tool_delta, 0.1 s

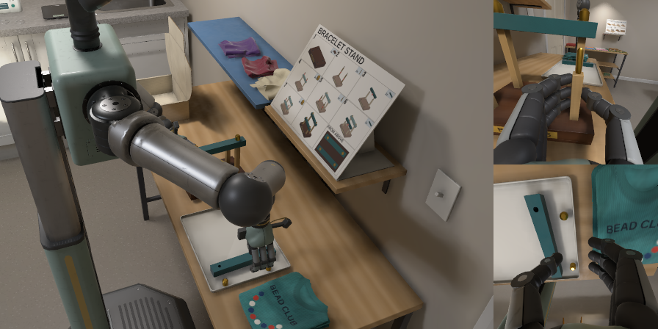R 62 1011 866, 0 100 0, 38 0 -92, 40, tips 0 -30 145, 23 28 147, 0 28 146, -23 28 147. L -181 1024 1330, 50 3 -87, -87 -1 -50, 10, tips 0 15 144, 23 -12 146, 0 -13 146, -23 -13 146. Base. Camera 1113, 2 61 79, 100 -3 0

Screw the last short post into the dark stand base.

R500500500500500500499t500500500i500500500m500500500r500500500 L497500500500500500490t500479490i500514494m500512495r500512495 B500500500
